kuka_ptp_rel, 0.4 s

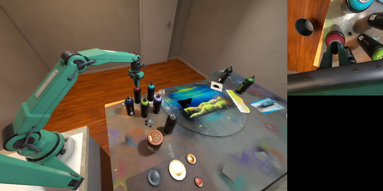R joints 16 52 59 69 -5, 591 -172 1007, 1 0 -100, -20 -98 0, 15. Camera 54 -485 1499, 64 30 -71, 43 -91 0

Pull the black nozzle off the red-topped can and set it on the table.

PTP_REL {A1 -0.11, A2 -0.86, A3 1.11, A4 -0.24, A5 -0.38}
GRIP(0.2)
